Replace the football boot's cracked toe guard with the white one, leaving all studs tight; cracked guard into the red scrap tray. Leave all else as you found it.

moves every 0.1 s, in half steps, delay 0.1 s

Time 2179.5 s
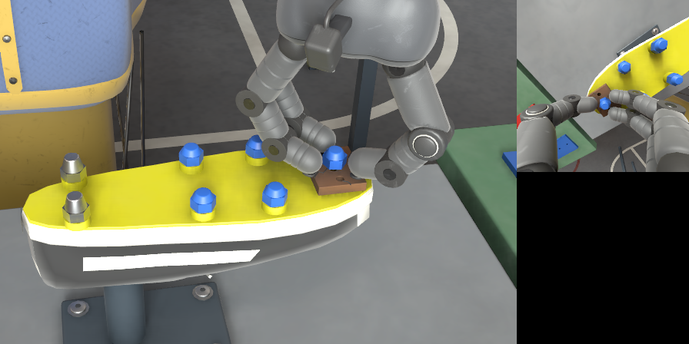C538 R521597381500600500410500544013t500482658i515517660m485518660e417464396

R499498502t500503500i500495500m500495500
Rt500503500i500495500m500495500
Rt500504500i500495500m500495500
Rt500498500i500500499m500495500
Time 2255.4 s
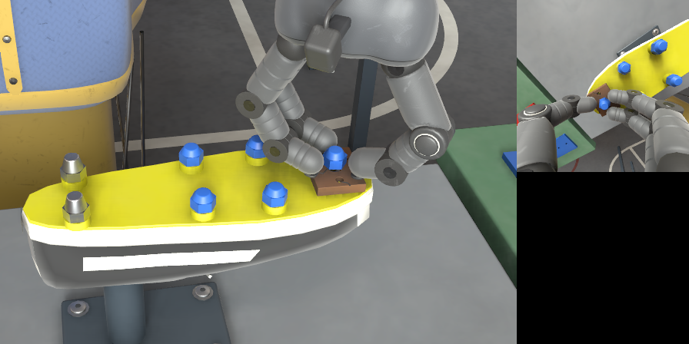C538 R520597381500600500410500543019t500478658i515519660m485520660e416464396

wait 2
R500498503498502499500
R500498503498504499500t500506500i500496500m500495500
R500498503500504500500i500495500
Rt500505500i500495500m500495500
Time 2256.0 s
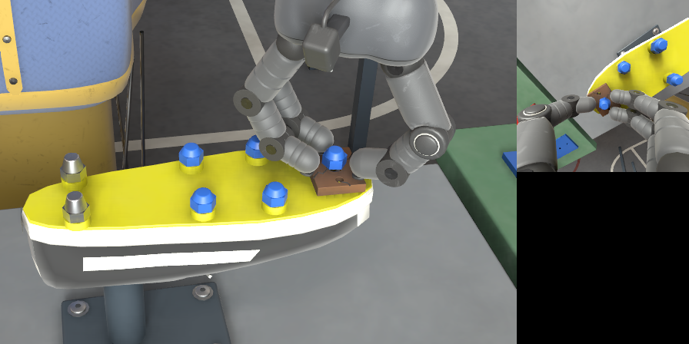C538 R520597381501600500410501545016t500481658i515519660m485519660e416464396

Rt500503500i500495500m500494500
Rt500503500i500495500m500494500
Rt500498500i500495500m500494500
Ri500495500m500494500
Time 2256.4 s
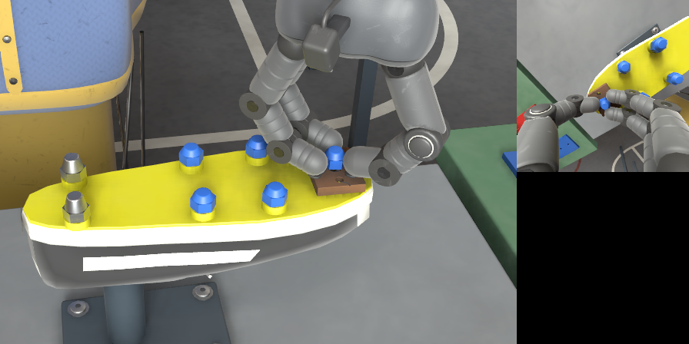C538 R521597381500600500411500545007t500484659i515513660m485513661e416464396

Rt500500499i500499499m500499499
Rt500504499i500499499m500498498
R502498501500498500500t500506498i500498498m500497497
R502498501499496502500t500504498m500497498
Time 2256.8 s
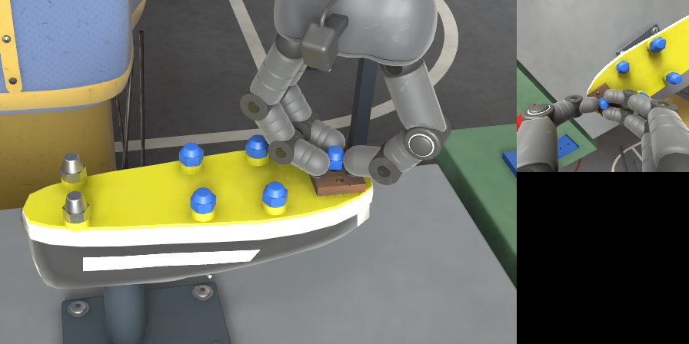C538 R520597381500600500411500545006t500483658i515511660m485511661e416464395

Rt500502499i500498499m500498499
R500498503500498500500t500500499i500499500m500499500
Rt500499500i500501500m500501500
Rt500497500i500502500m500502500
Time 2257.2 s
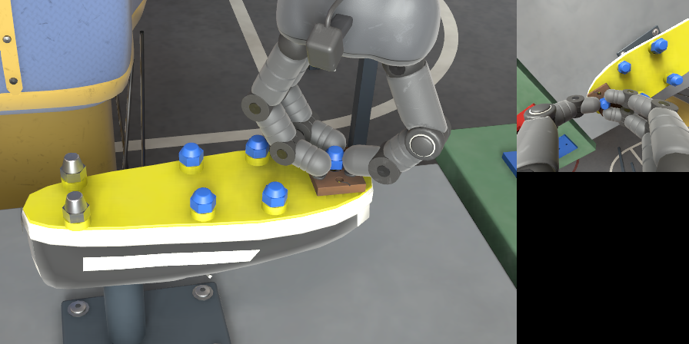C538 R521597381500600500410500543004t500485658i515511660m485511660e417464396

Rt500496500i500504500m500504500
Rt500495500i500505500m500505500
Rt500496500i500509500m500509500
Ri500507500m500508500
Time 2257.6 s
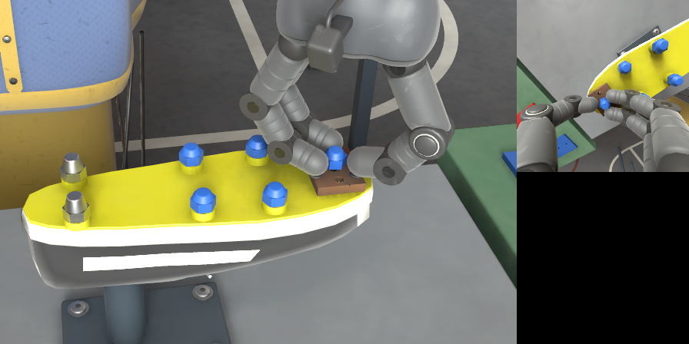C538 R521597381500600500410500543012t500480658i515515660m485514660e417464396

Ri500504500m500504500
hold
Rt500500501i500499500
hold
R499498502500502500500
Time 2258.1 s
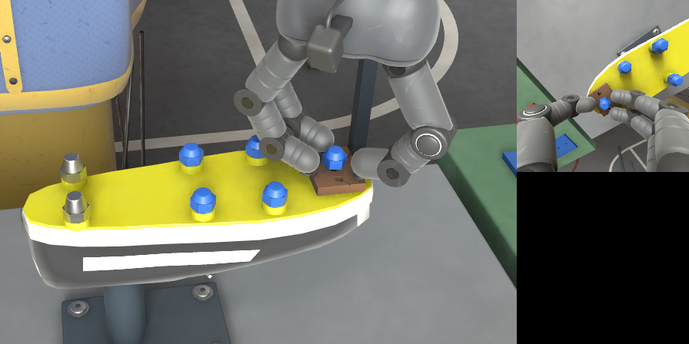C538 R521597381500600500410500543020t500478659i515521660m485521660e417464396

R499496502500506500500t500504500i500497500m500496500
Rt500505500i500495500m500495500
Ri500495500m500495500
R499498502t500504500i500495500m500495500
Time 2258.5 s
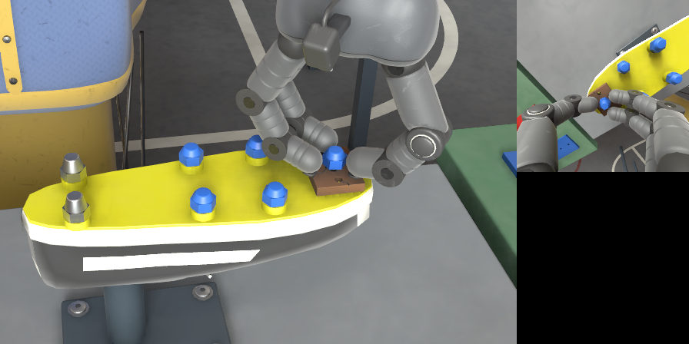C538 R521597381500600500411500545013t500482659i515517660m485517660e416464396

Rt500503500i500495500m500495500
Rt500503500i500495500m500495500
Rt500498500i500495500m500494500
Ri500495499m500494499
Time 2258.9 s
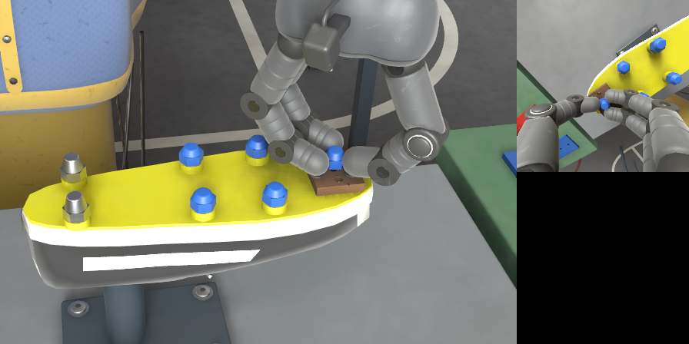C538 R521597381500600500411500545005t500484659i515511661m485512661e416464396

Rt500501499i500499499m500499499
R502498501500498500500t500505498i500499499m500499498
R502498501500496500500t500507497i500498498m500498497
Rt500505498m500497498
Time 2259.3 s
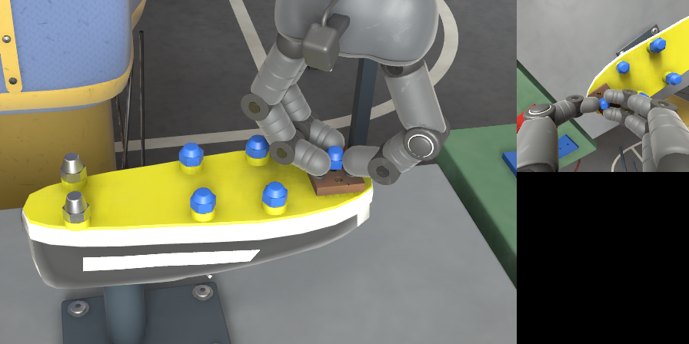C538 R521597381500600500410500544004t500484659i515511660m485512661e416464396

R499498502500498500500t500500499i500499500m500499500
Rt500497501i500501501m500500501
Rt500496500i500502500m500502500
Rt500496500i500504500m500503500
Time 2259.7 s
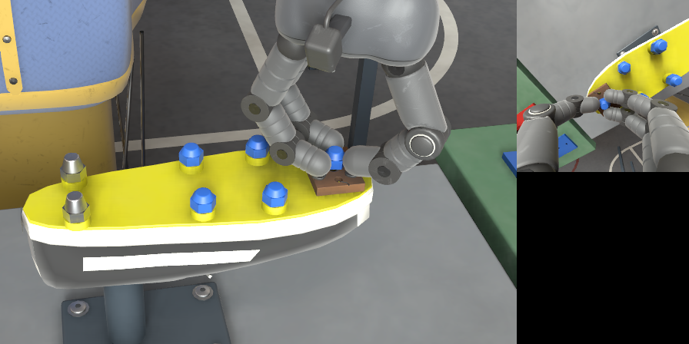C538 R520597381500600500410500543006t500483659i515511660m485512661e416464396

Rt500495500i500505500m500505500
Rt500495500i500509500m500509500
Rt500498500i500507500m500509499
Rm500505500
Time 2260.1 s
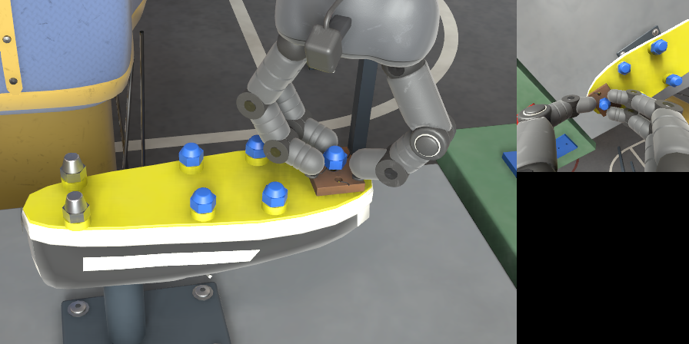C538 R520597380500600500410500543018t500478659i515518660m485519661e416464396

Rm500501500
Rm500499500
hold
R500498503498502499500m500499500
Rt500504500i500496500m500496500
R500498503500502500500t500505500i500495500m500495500
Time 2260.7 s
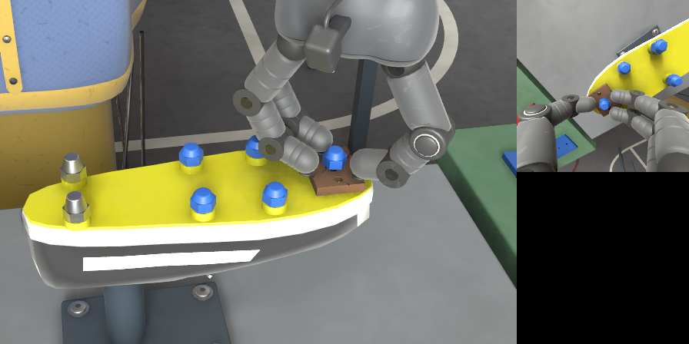C538 R521597380500600500410500544021t500478659i515521660m485521660e416464396

Ri500495500m500495500
R500498503t500503500i500495500m500495500
Rt500503500i500495500m500495500
Rt500503500i500495500m500495500
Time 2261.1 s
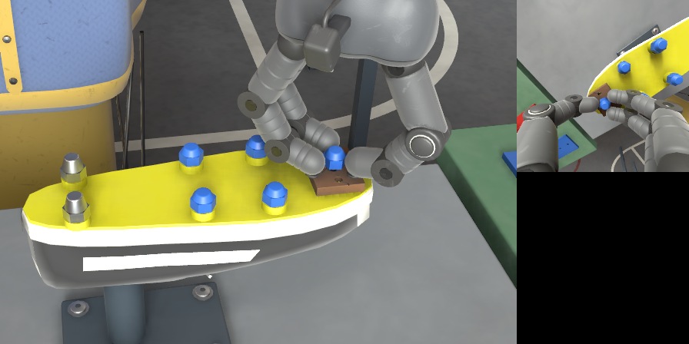C538 R521597381500600500410500544011t500483659i515515660m485516660e416464396

Rt500504500i500495500m500495500
Rt500499500i500500499m500494500
Rt500500499i500499499m500499499
Rt500502498i500497498m500499498
R500498503500498500500t500504498m500498498
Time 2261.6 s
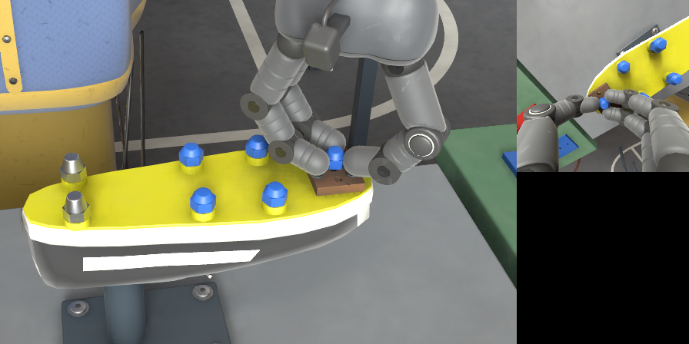C538 R521597381500600500410500544006t500484659i515512660m485511661e416464396

Rm500498499
R500496503500498500500t500501500i500499500m500499500
Rt500498500i500501500m500501500
Rt500497500i500503500m500502500
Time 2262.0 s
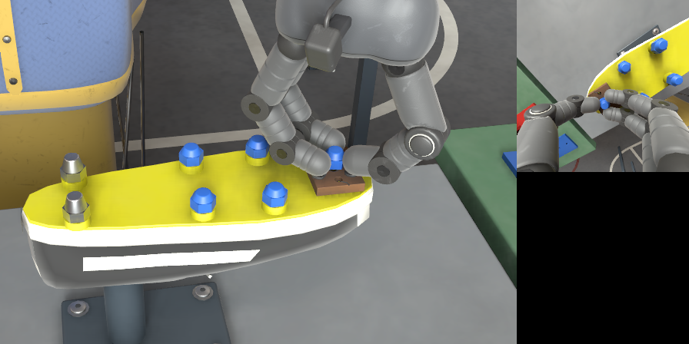C538 R521597381500600500410500543005t500484659i515512660m485511661e416464396

Rt500496500i500504500m500504500
R499498502t500495500i500505500m500505500
Ri500508500m500508500
Ri500506500
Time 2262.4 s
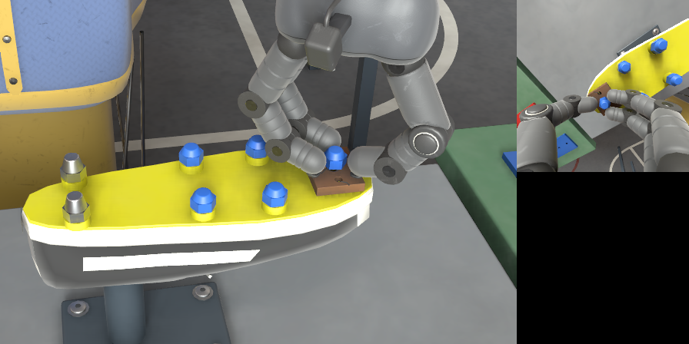C538 R521597381500600500410500543014t500479659i515516660m485516661e416464396

Ri500503500
hold
hold
R502498501500502500500
R502498501500504500500t500506500i500495500m500495500
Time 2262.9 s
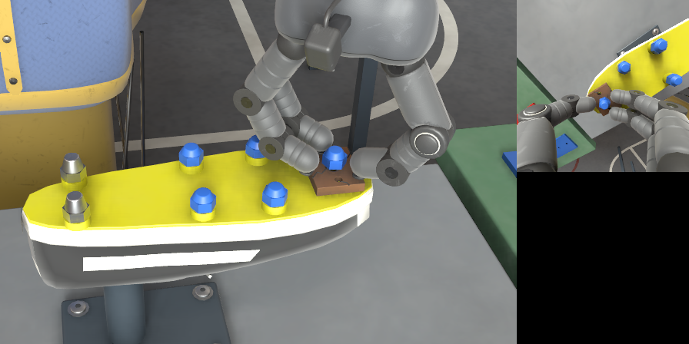C538 R521597381500600500410500544021t500478659i515521660m485521661e416464396

hold
Rt500506500i500494500m500494500
Rt500504500i500494500m500494500
Rt500503500i500494500m500494500
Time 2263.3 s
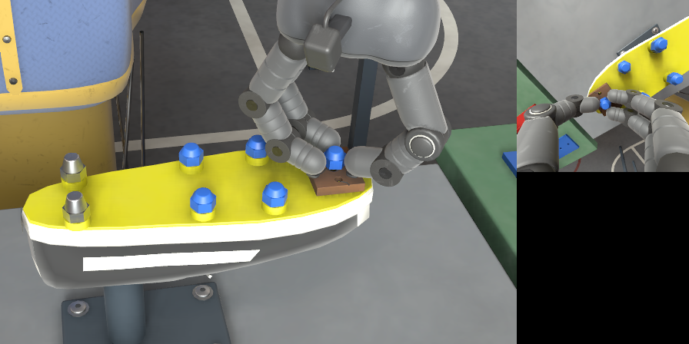C538 R521597381500600500411500545009t500484659i515515661m485516661e416464395

Rt500498500i500494500m500494500
Ri500500499m500494499
Rt500501499i500498499m500499499
Rt500504498i500497498m500498498
Rt500506497i500495497m500497497
R499498502499498502500t500503498i500497498
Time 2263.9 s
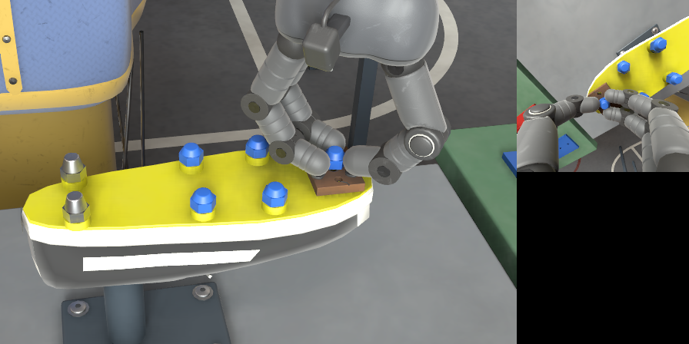C538 R521597381500600500410500545005t500484659i515512661m485511661e416464395

R499498502500496500500t500502499i500498499m500498499
Rt500501500i500499500m500499500
Rt500499500i500501500m500501500
Rt500497500i500503500m500503500
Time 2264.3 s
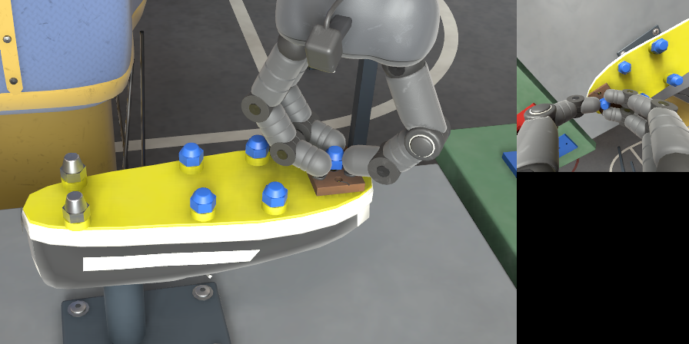C538 R521597381500600500410500543004t500485658i515511660m485511660e416464396

Rt500496500i500504500m500504500
Rt500495500i500505500m500505500
Rt500496500i500508500m500509500
Ri500506500m500507500
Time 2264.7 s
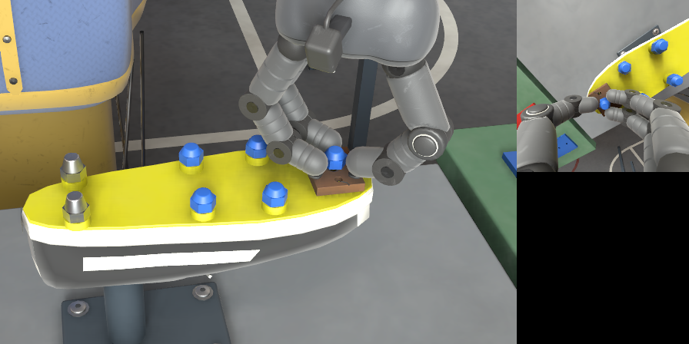C538 R521597381500600500410500543012t500481658i515515660m485515660e416464396

R500498503m500504500
hold
Rm500499500
hold
R500498503499502502500
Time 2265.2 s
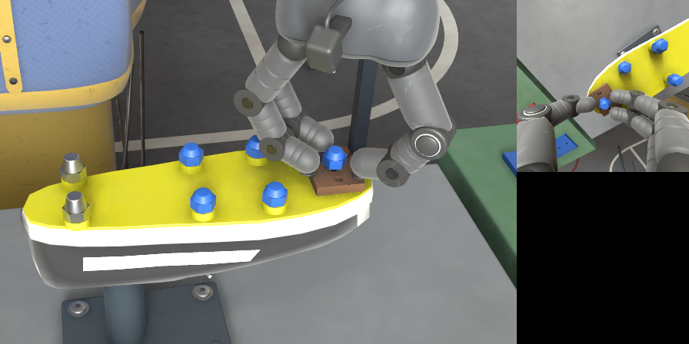C538 R521597381500600500410500543020t500478658i515521660m485521660e416464396

R500498503499504502500t500504501i500495500m500495500
Rt500505501m500495500
Rt500505500i500495500m500494500
Rt500504500i500495500m500494500
